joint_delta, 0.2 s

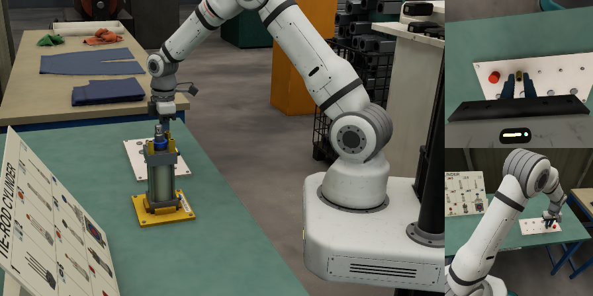R joints 27 38 94 1 48 -53, 577 -259 42, 1 0 -100, -44 90 0, 17. Torso joints 474. Base. Camera 229 1040 573, 12 -91 -39, -99 -14 1

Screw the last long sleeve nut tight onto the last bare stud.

R500500500500500500489
